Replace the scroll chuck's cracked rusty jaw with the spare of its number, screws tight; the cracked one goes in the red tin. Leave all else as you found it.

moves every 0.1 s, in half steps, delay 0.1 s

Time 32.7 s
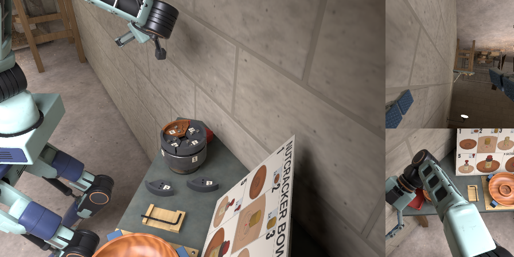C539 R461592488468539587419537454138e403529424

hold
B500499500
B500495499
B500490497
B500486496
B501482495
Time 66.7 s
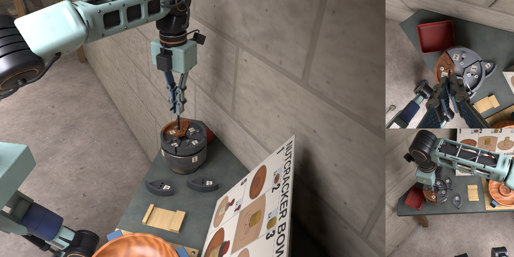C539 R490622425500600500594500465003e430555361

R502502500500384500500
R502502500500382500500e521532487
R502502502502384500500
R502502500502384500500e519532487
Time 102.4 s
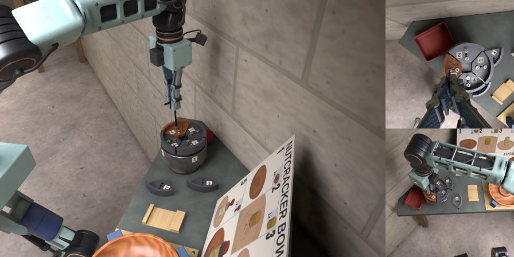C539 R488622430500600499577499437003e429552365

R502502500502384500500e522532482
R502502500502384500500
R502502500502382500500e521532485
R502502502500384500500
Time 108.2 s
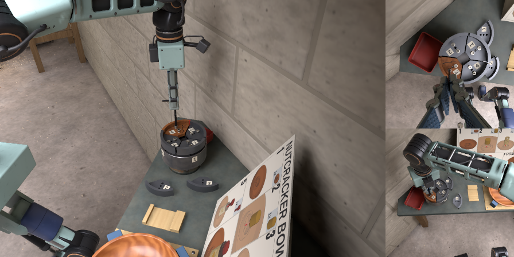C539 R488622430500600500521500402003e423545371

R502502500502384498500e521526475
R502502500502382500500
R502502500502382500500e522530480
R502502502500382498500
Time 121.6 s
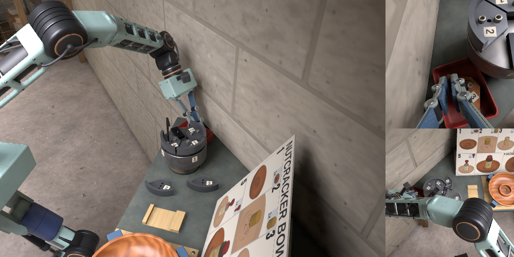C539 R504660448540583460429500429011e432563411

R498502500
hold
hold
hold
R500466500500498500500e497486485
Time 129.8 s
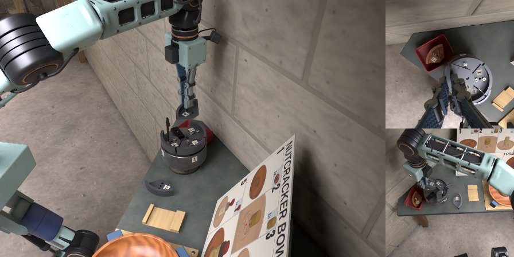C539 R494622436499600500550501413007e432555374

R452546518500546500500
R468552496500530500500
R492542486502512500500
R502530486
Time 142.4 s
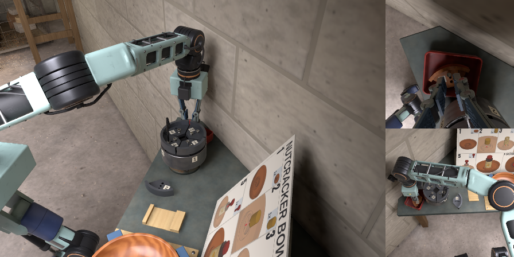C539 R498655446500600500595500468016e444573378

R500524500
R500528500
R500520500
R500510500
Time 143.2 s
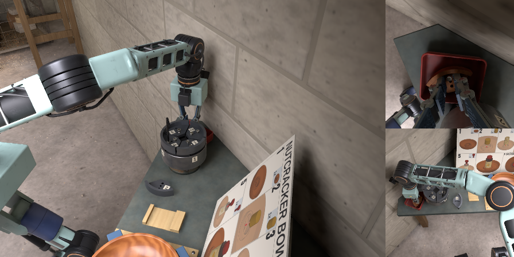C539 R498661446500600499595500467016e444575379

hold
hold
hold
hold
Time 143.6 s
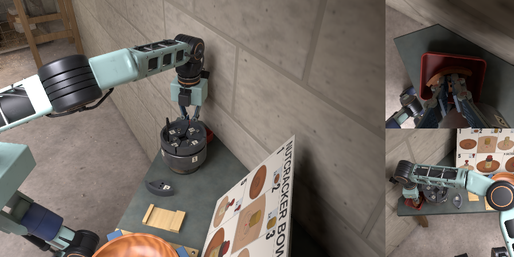C539 R498661446500600500595500468008e444575378

hold
hold
R500488500
R500474500
R500450500
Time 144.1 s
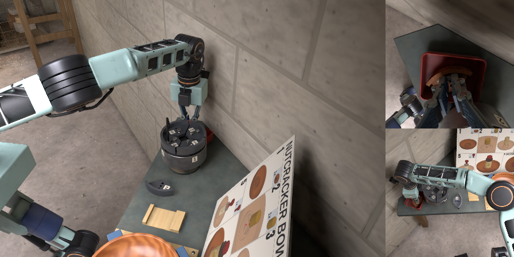C539 R498660446500600500595500468008e444575378

R500430500e489476502
R500418500e489476504
R500412500e486472510
R498412500e485470514
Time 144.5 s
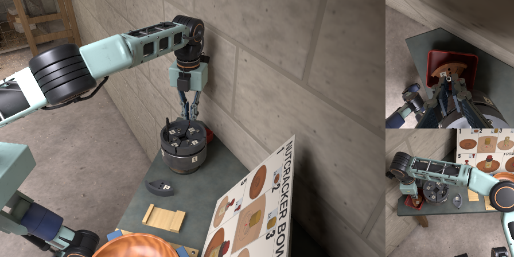C539 R498643446500600500595500468008e441568379

R496416497500494500500e484472509
R491448482500476500500
R484482467500458500500
R481498460500448502500
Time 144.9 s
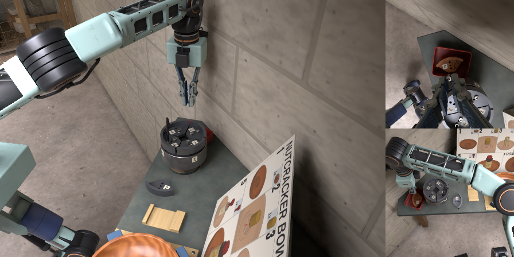C539 R497629445500600500597500475008e439564379

R481500458498446502500
R481502460498446500500e493498450
R479502460500448500500e493502448
R481504460500448502500e492502452
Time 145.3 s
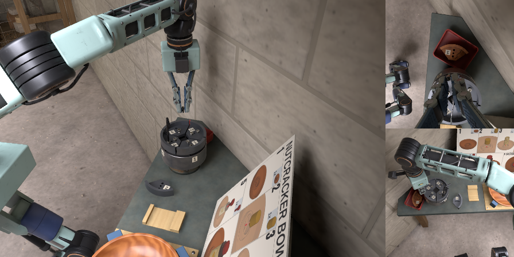C539 R493629436501600499599500516008e436562368

R482506464500452502500e493504460
R490514478500470502500
R496522491500488502500
R500522498
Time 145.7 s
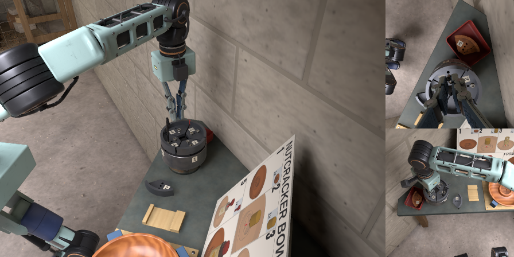C539 R489630429500600500589500546008e435563359

R500518498
R498512500
R500506500
R500502500500500498500
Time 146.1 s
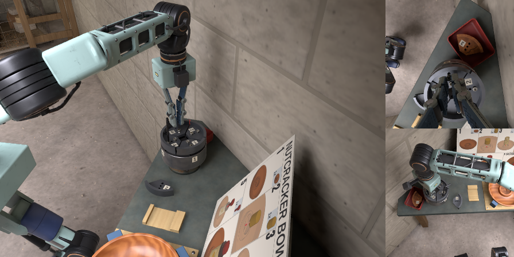C539 R489635428499600500588501548008e436564359

hold
hold
hold
hold
R500504500
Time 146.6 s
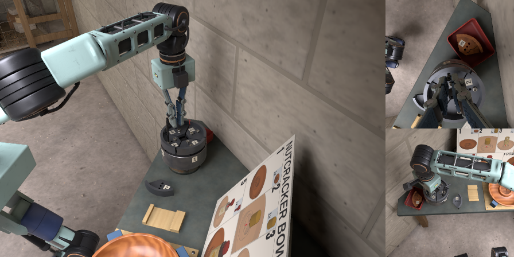C539 R489635428500600500588500548008e435564358

R502510500
R500512500
R500510500
R500508500
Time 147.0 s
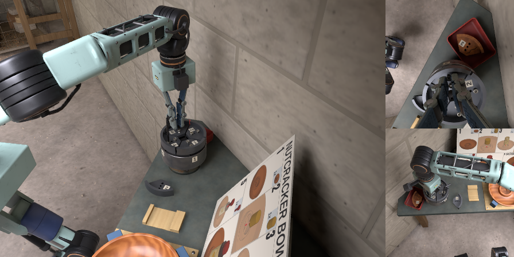C539 R489637428500600500588500548008e436564358

R500508500
R500510500
R500510500
R500500500
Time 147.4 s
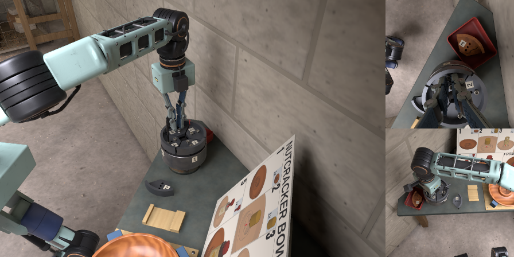C539 R489639428500600500588500548008e436565358

hold
hold
hold
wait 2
R502500500500500500510
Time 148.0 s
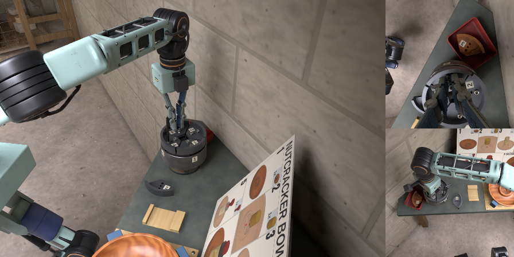C539 R489638428500600500588500548008e436564358

R502500500500500500508
hold
hold
R500492500
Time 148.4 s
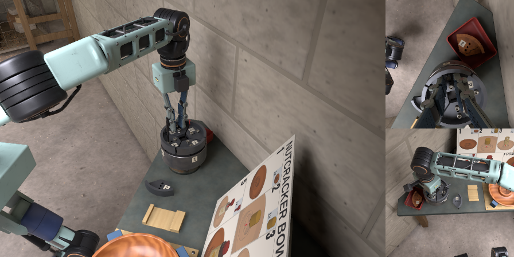C539 R489638428500600500588500548016e436564358

R500454500
R498412502
R498394502e484468520
R497400495500502502508e485474518
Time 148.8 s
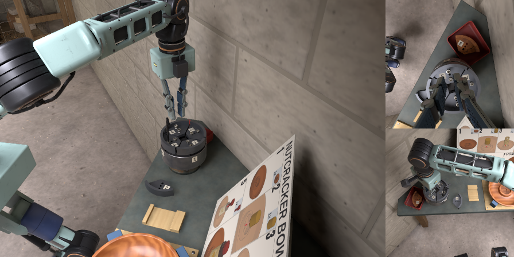C539 R489625429500600500588500548016e434560360

R493426468504514503500e478474486
R484456440509526504500e469478448
R480484419513534506500
R478500419513536506500
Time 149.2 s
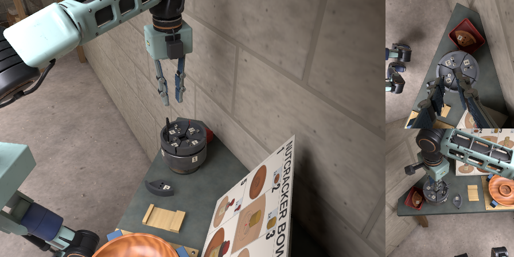C539 R487611420499600505594499535024e428555356

R487504449508524503500
R495502483
hold
hold
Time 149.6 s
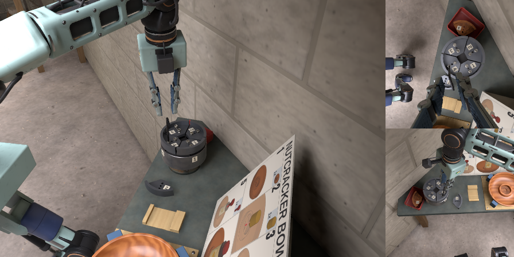C539 R484611411498599510598500522024e421553344

R500518500
R499538504
R499544504
R499540504e511516494
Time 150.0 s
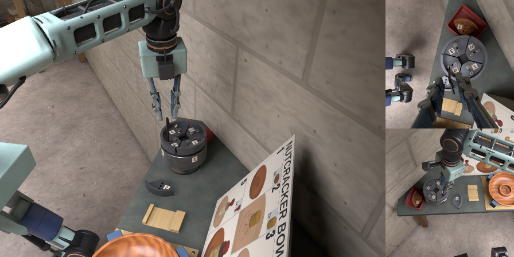C539 R484618411498600510598500522024e422554344

R500532502e511516494
R500524502500500500500
hold
R500502500
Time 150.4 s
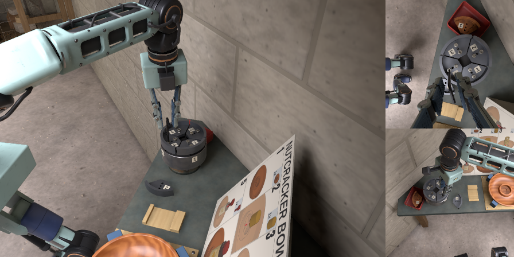C539 R484623412498600510598500522024e424556343

R500500500500500500475
hold
hold
hold
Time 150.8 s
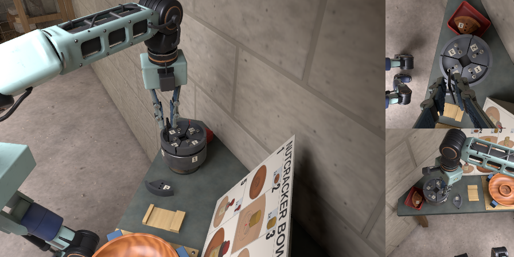C539 R484623412498600510598500522006e424556343

hold
hold
hold
hold
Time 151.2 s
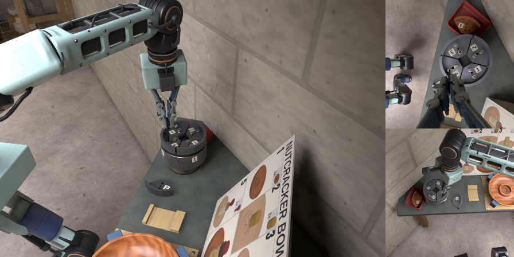C539 R484623412498600510598500522003e424556343

R499496508488500498500
R498492514480500496500
R498484512484498497500
R499478506496492499500
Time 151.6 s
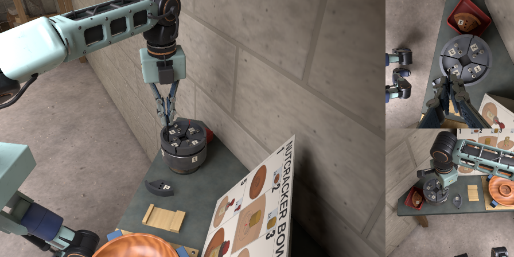C539 R484621414499600499597501523003e424553349

R503482509500470500500
R505490517500444500500
R506498521500432500500e523526506
R507500519500430500500e526528505
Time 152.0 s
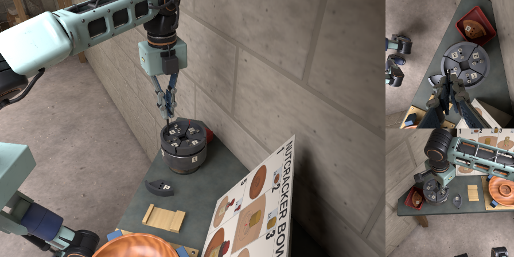C539 R484619416499600499587501550003e426554351

R506498521502430500500e523526508
R506498523502428500500e522524512
R508500522500428498500e520522514
R506500521500430498500e520520514
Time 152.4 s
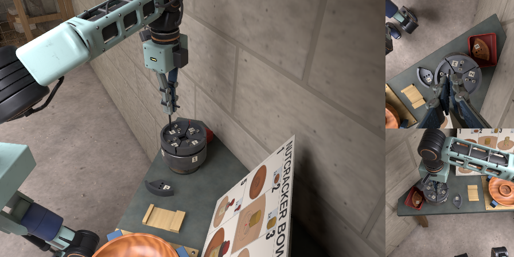C539 R486618422499600500543500590003e432562353

R506500521500430500500e520520516
R507498519500428500500e517520517
R507498519500428500500e515520517
R506498521500430500500e515518517
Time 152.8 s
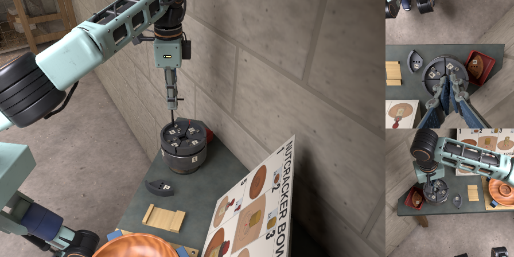C539 R487618426499600500497500600003e436565356

R506500521500432500500e515516519
R505502519500438500500e511516516
R504502511500460498500
R501504504500482498500
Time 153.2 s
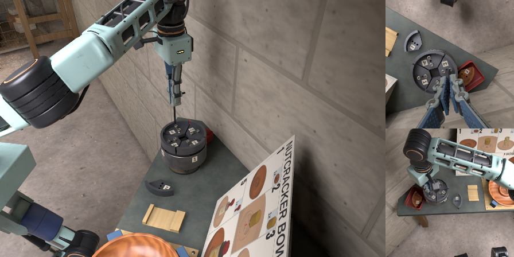C539 R488618430499600500451500587003e439569360

hold
R500502500
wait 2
R500506500
R500512502
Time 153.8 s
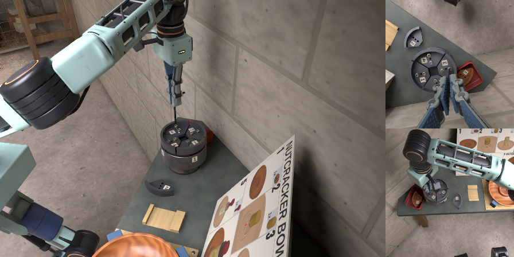C539 R488619430500600500448500585003e439569360

R502512500502500502500
R502510500
R500508500500500500500
R498508500
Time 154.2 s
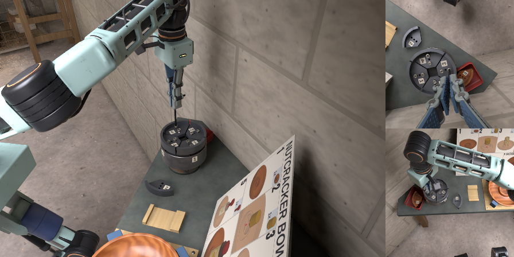C539 R489621430499600500448499585003e440570360

hold
R500502500
hold
hold
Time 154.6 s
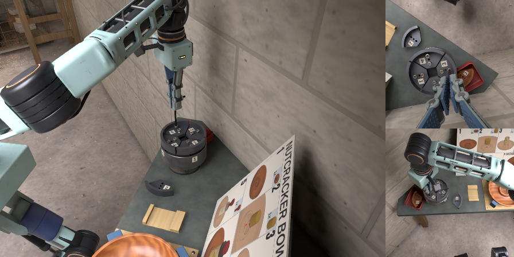C539 R489622430500600500448500585003e440570360

R500502500500546500500
R500504498500594500500e492484499
R500504498500612502500
R500504498500612502500e489478502
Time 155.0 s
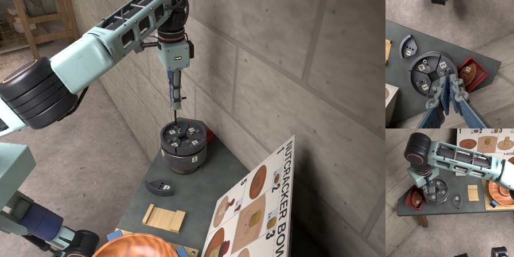C539 R489622430500600500490500599003e438567360

R498504500500612500500
R498504500500612500500e485476503
R498504500500612502500
R498504500500612502500e486476510
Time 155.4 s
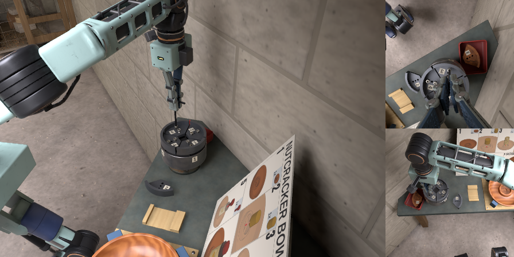C539 R489622429500600500568500573003e434561360

R498504502500612502500
R498504502500610502500
R498504502500610502500e484474511
R497504504498612500500
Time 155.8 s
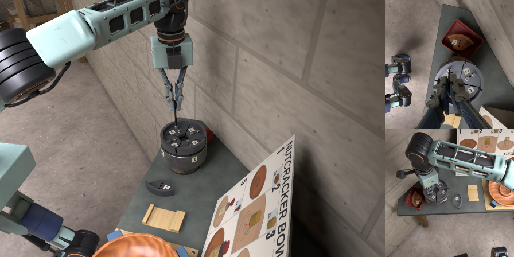C539 R488622429499600500600501498003e431555363

R497504504498612500500e483474515
R497504504500612500500
R500504502502610500500
R499504504500610500500e484478520
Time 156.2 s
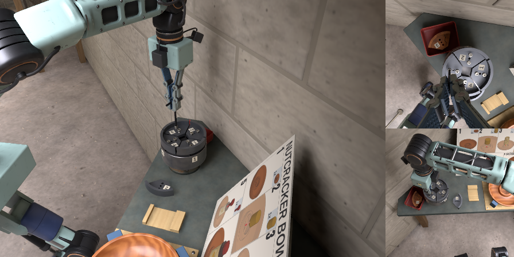C539 R488622429500600500564500423003e426549366

R499504504500612502500
R499504504500612500500
R499504504500612500500e484480521
R502504502500610500500
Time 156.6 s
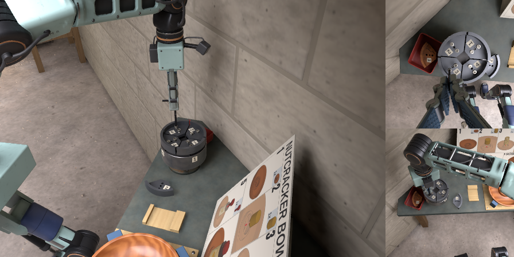C539 R487622430500600500485500401003e423544371

R502504502500612502500
R502504502500612500500e486486522
R500504502500612500500
R502504502500610500500
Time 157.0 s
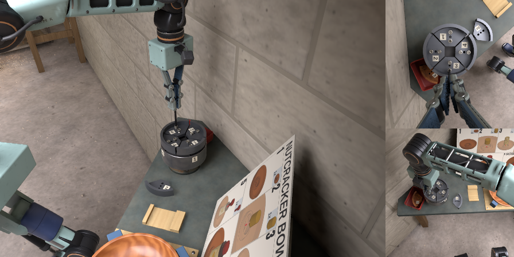C539 R488622430499600500422499438003e420542375

R502504502500612500500
R502502502498604500500e490492521
R500496502500558500500
R500488500500504500500
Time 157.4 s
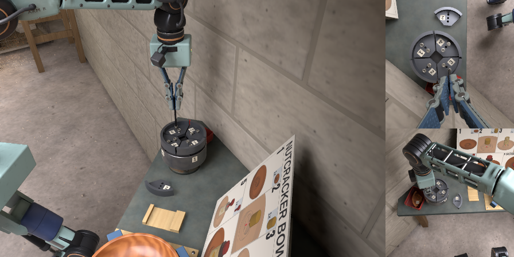C539 R488622430500600500401500515003e417539380

R498488500500448500500
R498494500500406500500
R500500500500390500500
R498500500500388500500e517516475
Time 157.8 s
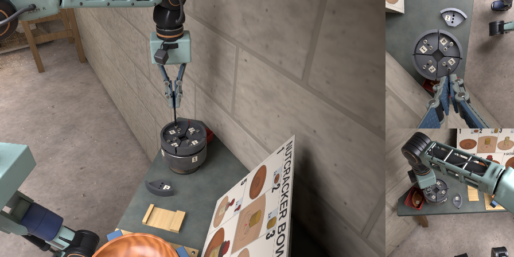C539 R488620430500600500401500484003e418540379

R498500500500388500500
R498500498500388500500
R498500500500386500500e519518475
R500502498500384500500
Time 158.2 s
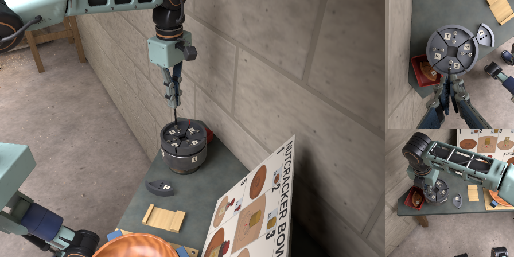C539 R488620430500600500447500415003e421543373

R501502496500386502500
R500500498500386502500e520524477
R500500498500386500500
R500500498500386500500
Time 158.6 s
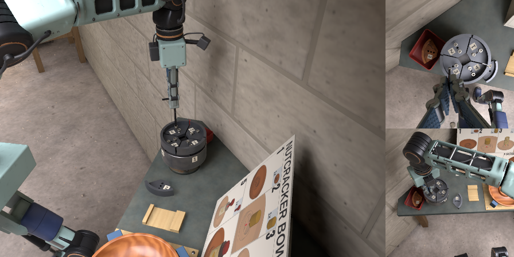C539 R488620430499600500541500409003e426548367

R500500500500386500500e520528481
R502500498500388500500
R504502499502386500500
R502500500500384500500e521530485
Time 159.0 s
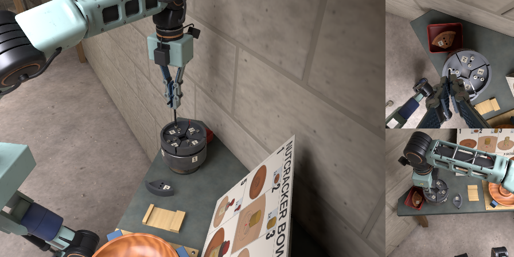C539 R488620429499600500596501472003e430554363

R502500500500388500500
R502502500500386500500e518530489
R502502502500386500500
R502500502500386500500e517530495
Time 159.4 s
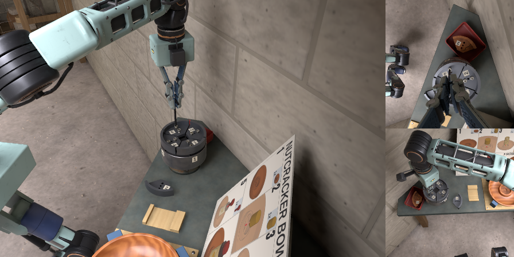C539 R488620429499600500583501555003e434561361

R500500502500388500500
R500500502500386500500e515530495
R500500502502386500500
R502500502502392500500
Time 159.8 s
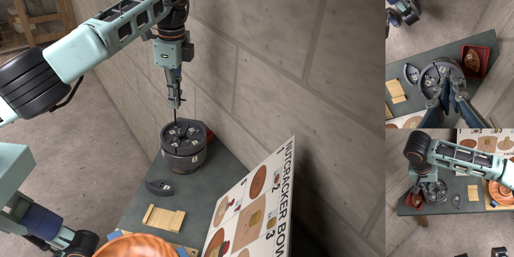C539 R488620430499600500523501597003e437565361

R500502500500426500500
R500504502500462500500e505512497
R500504502500486498500
R500504500
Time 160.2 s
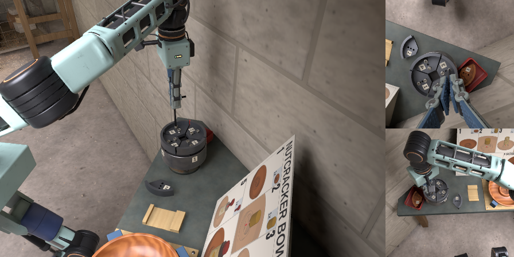C539 R489621430499600500467500594003e439569360

R500508500
R500510500
hold
R500504500
